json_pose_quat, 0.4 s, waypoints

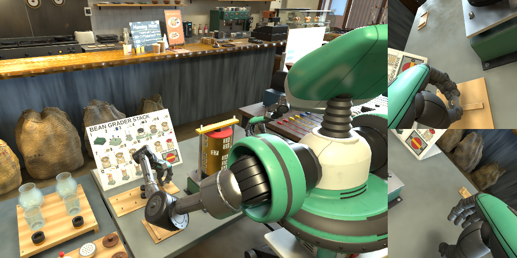R 549 -163 201, -1 -1 -100, 91 43 -1, 40, tips 15 19 125, 21 74 125, 4 74 125, -13 75 122, -27 77 109. L 583 280 45, 0 0 -100, -52 85 0, 16, tips 15 -32 124, 23 -61 125, 6 -64 125, -10 -40 58, -21 -41 53. Base. Camera -316 529 790, 82 -35 -45, -39 -92 1
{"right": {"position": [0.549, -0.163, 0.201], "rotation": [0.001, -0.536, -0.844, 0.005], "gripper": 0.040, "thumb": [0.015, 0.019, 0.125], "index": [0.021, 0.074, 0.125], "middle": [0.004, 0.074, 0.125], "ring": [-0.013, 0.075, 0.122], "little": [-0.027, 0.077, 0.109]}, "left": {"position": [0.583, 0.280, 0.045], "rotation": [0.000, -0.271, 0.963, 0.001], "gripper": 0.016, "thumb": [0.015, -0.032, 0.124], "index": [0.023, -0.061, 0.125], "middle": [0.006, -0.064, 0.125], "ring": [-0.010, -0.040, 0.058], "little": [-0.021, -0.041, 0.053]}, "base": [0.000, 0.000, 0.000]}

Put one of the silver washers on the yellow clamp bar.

{"right": {"middle": [0.004, 0.074, 0.126], "little": [-0.027, 0.076, 0.109]}, "left": {"position": [0.582, 0.241, 0.139], "rotation": [0.002, -0.289, 0.957, 0.002], "gripper": 0.001, "thumb": [0.015, -0.041, 0.122], "index": [0.023, -0.058, 0.124], "middle": [0.006, -0.058, 0.123], "ring": [-0.010, -0.041, 0.057], "little": [-0.021, -0.042, 0.052]}}
